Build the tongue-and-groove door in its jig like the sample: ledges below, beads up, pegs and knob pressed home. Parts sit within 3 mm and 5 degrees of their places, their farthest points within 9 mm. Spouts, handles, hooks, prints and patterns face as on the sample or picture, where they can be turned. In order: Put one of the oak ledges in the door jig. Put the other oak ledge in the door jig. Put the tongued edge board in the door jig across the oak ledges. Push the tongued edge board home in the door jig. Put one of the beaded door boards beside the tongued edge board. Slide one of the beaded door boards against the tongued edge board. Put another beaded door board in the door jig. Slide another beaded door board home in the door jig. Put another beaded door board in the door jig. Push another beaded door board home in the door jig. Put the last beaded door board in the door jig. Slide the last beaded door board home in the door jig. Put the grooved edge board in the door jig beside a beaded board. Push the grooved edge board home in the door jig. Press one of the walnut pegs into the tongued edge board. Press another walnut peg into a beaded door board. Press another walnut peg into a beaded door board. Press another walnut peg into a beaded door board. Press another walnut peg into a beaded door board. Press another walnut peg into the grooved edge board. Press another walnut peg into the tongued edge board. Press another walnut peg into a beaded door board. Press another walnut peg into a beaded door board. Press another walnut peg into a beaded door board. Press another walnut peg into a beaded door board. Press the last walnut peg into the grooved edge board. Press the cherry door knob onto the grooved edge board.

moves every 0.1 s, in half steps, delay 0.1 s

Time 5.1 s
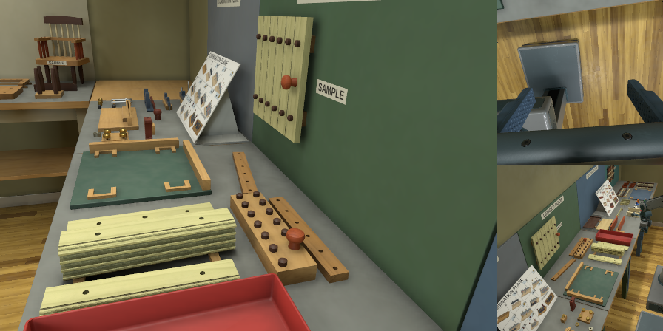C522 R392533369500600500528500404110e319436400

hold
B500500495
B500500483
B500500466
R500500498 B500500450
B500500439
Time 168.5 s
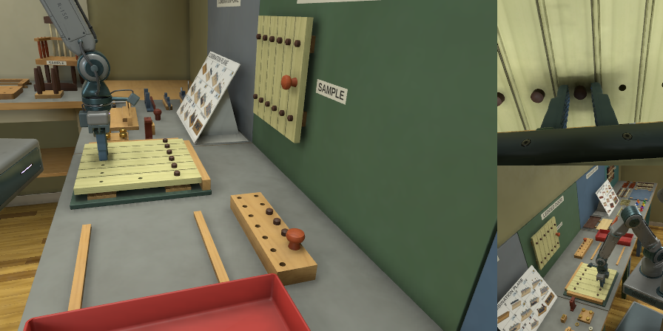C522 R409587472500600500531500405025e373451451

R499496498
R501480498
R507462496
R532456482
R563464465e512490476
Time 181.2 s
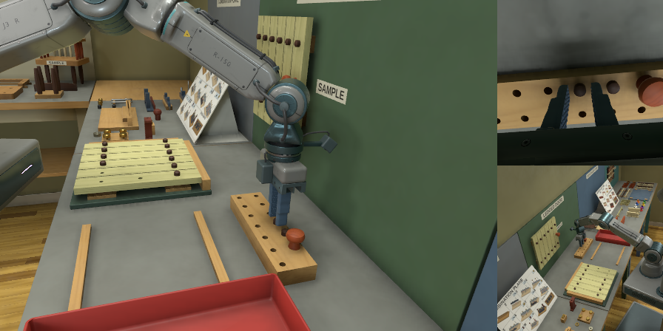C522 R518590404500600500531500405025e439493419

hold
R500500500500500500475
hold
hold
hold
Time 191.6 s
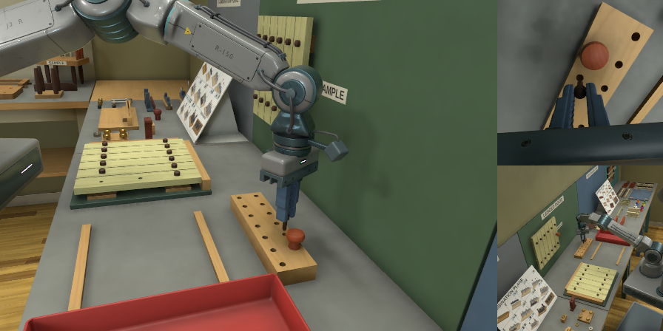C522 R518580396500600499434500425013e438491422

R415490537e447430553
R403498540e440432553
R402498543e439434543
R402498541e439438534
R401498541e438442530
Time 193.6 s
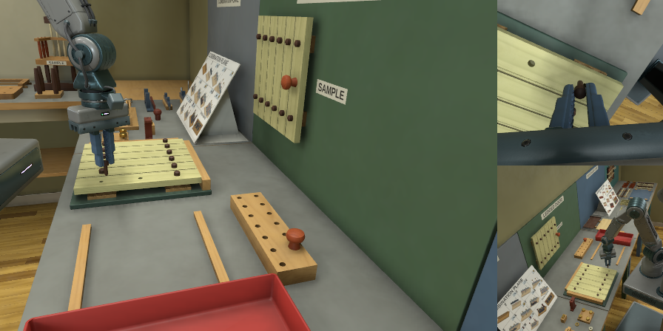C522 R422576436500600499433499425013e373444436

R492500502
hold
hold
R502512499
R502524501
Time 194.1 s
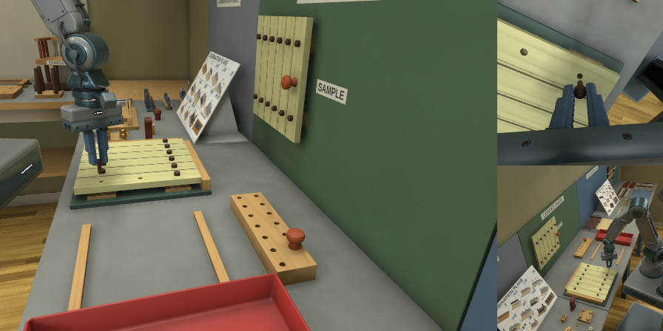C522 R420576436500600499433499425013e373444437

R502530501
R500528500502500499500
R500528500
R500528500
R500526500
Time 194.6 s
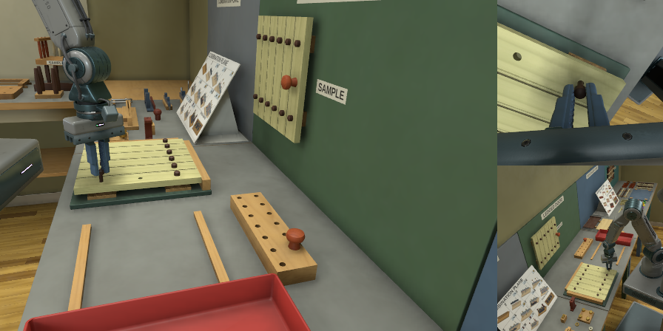C522 R420584436500600499433500426013e380447441

R501520502
R501522502
R501520502
R501514502
hold
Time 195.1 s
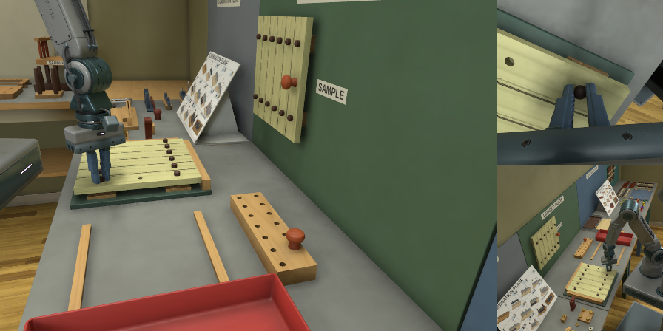C522 R420587436500600499433500426013e383449441

hold
R501504502
R501500502
R501498502
R501498502500500500512
hold
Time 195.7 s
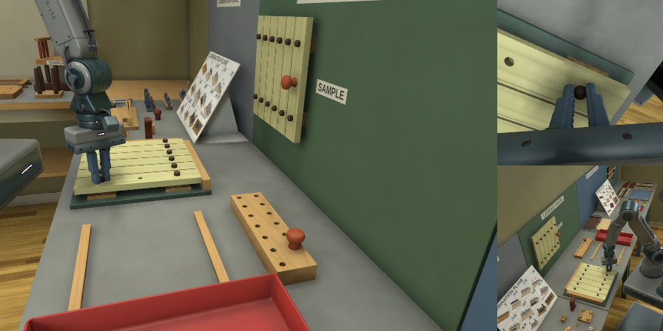C522 R420588436500600499433499426013e383449441

hold
hold
R502496499
R502482499
R509468495500500500523
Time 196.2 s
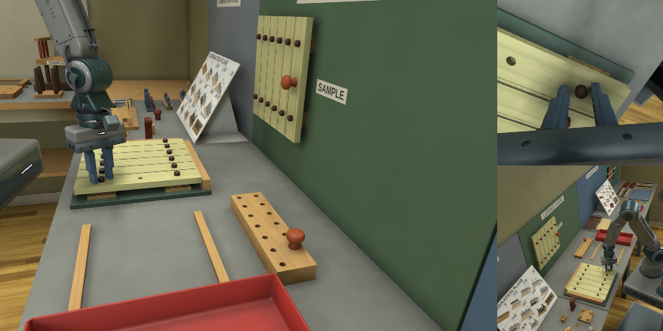C522 R420587436500600499433499426025e383449441

R538472479
R570486463
R591496455
R594496452
R594496452e559528504
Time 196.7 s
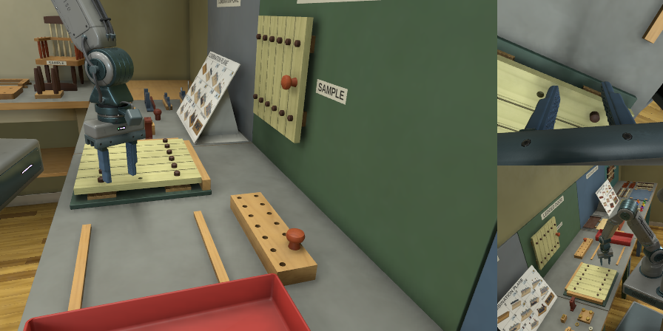C522 R438582428500600499433499426048e390450439

R596496451e561532503
R596498451
R594496452
R594496452
R595496454
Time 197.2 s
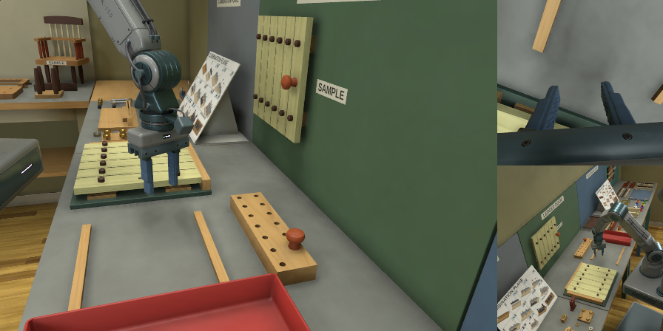C522 R464581415499600500433499426048e406459438

R594496452
R594496452
R594496452
R596496451499500498500
R596496451e559556473
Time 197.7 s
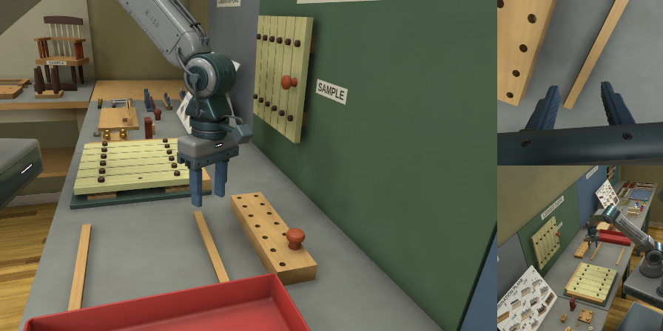C522 R487580404499600499433499425048e419469433

R594496452e558562469
R595498454
R594496452
R589496454
R582496460
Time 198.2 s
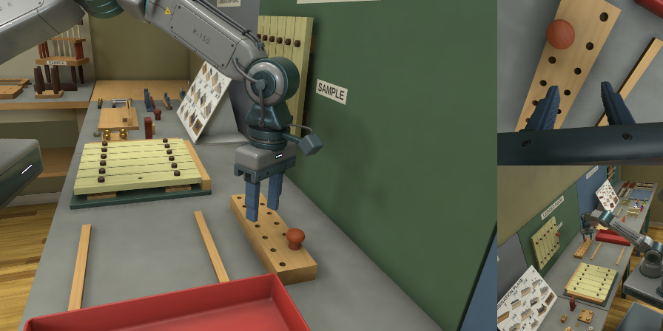C522 R512579391499600499433499425048e435486423

R562498470
R544498479
R522496489
hold
hold
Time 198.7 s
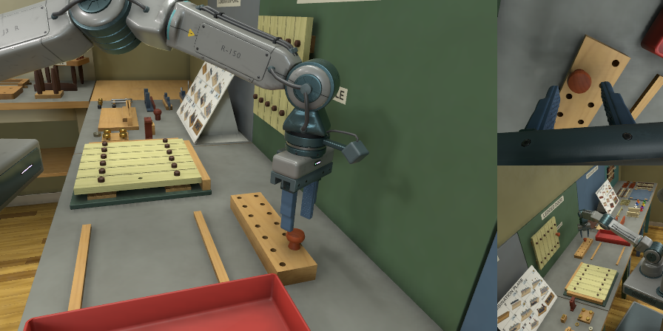C522 R524579385500600500433500425048e443499411

R501500502
R500502500
R500512500
R501524502
R501534502
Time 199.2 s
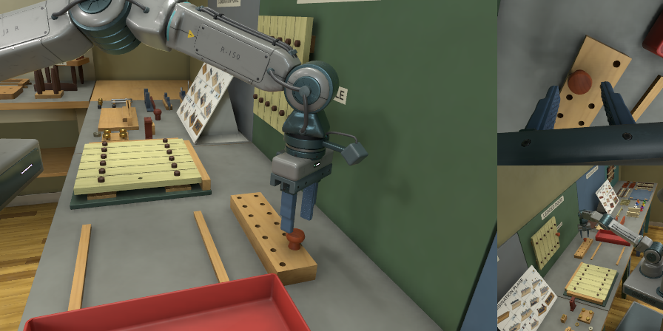C522 R524581386500600500434500425048e443500412

R500534500
R500530500
R500524500
R500514500
R500504500
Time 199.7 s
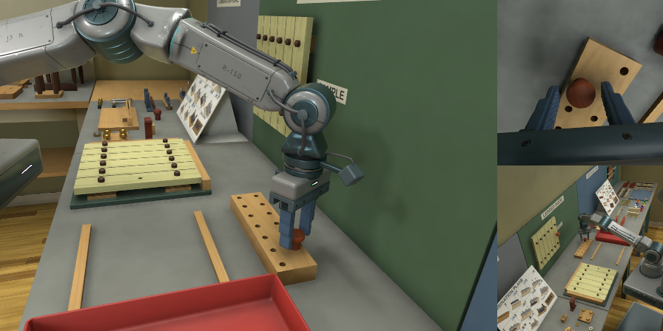C522 R524588386500600500434500425048e444504412

hold
R500500500500500500466
hold
hold
hold
R500496500
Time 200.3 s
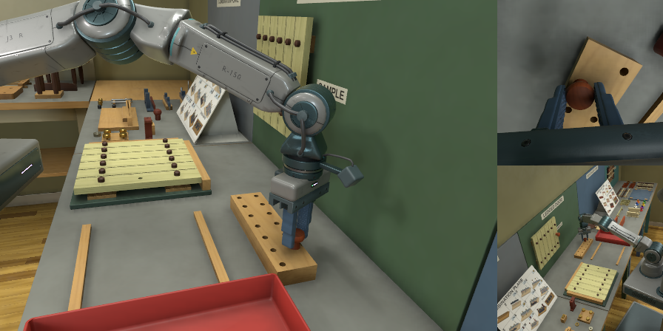C522 R524588386500600499434500425032e444504412

R500482500
R498464501
R482456511
R462458526
R438472545e461428561
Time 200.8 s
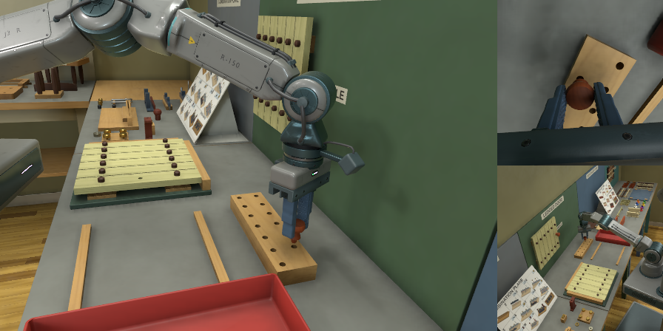C522 R523582386500600500433500425031e442499413

R421488556
R412496563
R410496563
R408496562
R410496562
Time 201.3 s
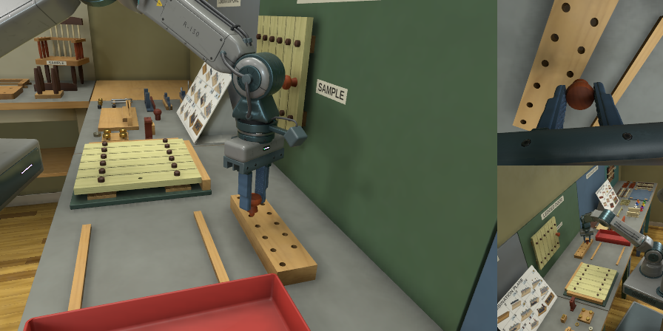C522 R503578401501600499433500425031e429479429

R410496562
R410496562e437454541
R410498563
R410498563
R411496561
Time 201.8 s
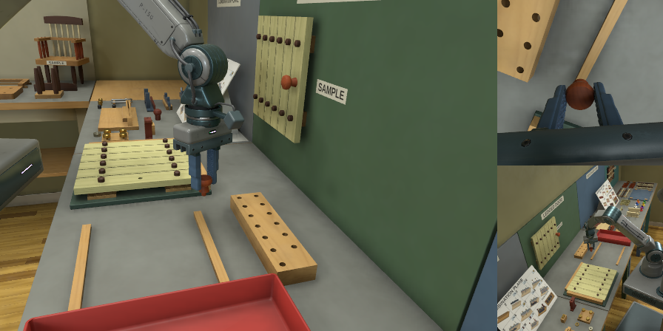C522 R478577417501600499433500425031e412465440

R411496561
R410496563
R410496562
R415496558
R424496553
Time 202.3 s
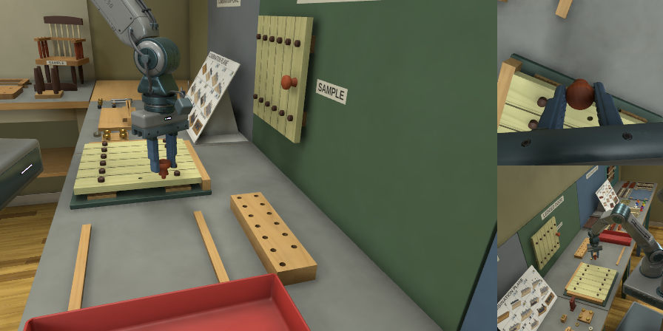C522 R454576433501600499433500425031e393454444

R441498542e453486509
R458498529e469492509
R479500514
hold
hold
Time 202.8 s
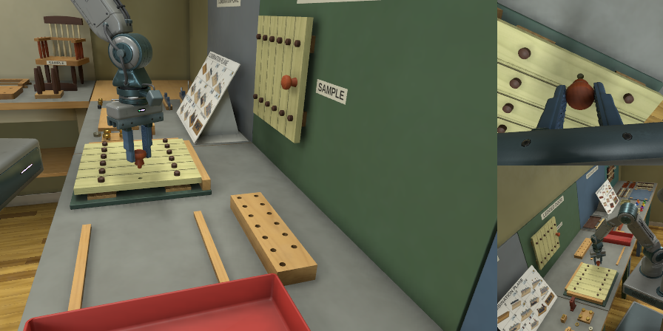C522 R440575443501600499433500425031e382450446

hold
R500508500
R501516502
R502524501
R502526501
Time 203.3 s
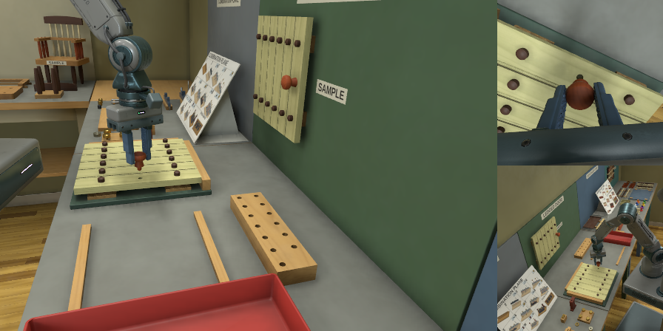C522 R440578443500600499433499426031e385452447

R500526500
R498524501
R500520500
R502518499
R502516499
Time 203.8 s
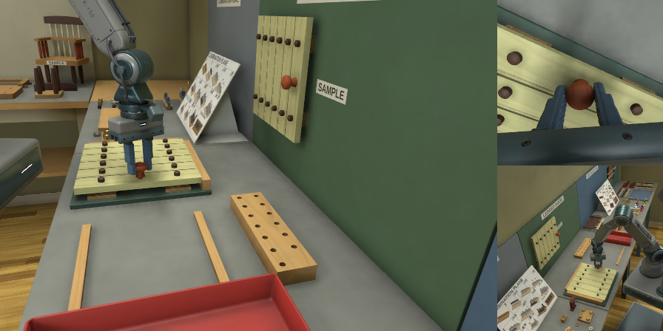C522 R440584443500600499433499425031e388454449

R500516500
R502514501
hold
hold
R502506501
R502500501
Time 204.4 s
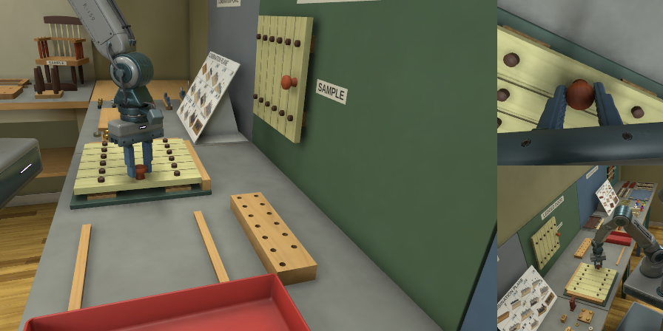C522 R440585443500600499433500426031e389455449

R502498501
R502498501500500500512
hold
hold
hold
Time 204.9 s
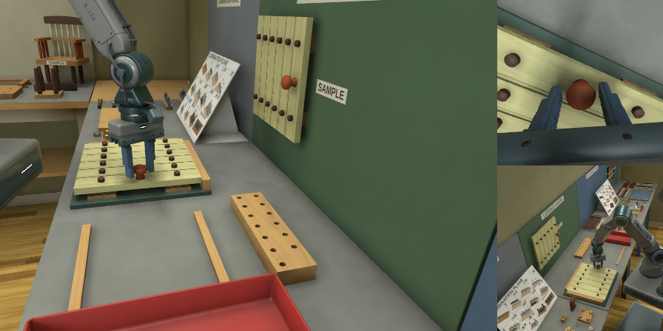C522 R441585443500600499433500426043e389455449

R500496500
R500484500
R499468498
R499446496
R500430494
